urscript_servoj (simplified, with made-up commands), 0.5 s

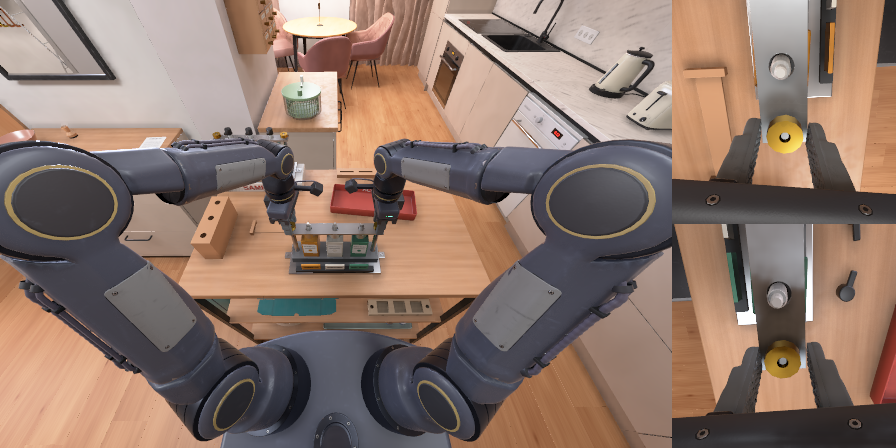R joints -29 24 -11 101 -16 63 -66, 432 -121 175, 0 0 -100, 100 3 0, 36. L joints -27 23 -10 101 -17 63 109, 431 129 175, 0 -1 -100, -99 13 0, 36. Torso joints 577. Base. Head 0 53. Camera 47 0 683, 61 0 -80, 0 -100 0
right: servoj([-0.4992, 0.4178, -0.1959, 1.7608, -0.2838, 1.0952, -1.1441])
right: rq_move(172)
left: servoj([-0.4638, 0.4032, -0.1739, 1.7700, -0.2944, 1.0961, 1.8940])
left: rq_move(172)
set_torso([0.577])
set_base([0.000, 0.000, 0.0000])
set_head([-0.0005, 0.9188])

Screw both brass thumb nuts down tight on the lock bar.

right: servoj([-0.4330, 0.4127, -0.1108, 1.7653, -0.3199, 1.0983, -1.5343])
right: rq_move(255)
left: servoj([-0.5156, 0.4074, -0.2400, 1.7721, -0.2664, 1.0881, 2.3428])
left: rq_move(255)
set_head([0.0017, 0.9180])
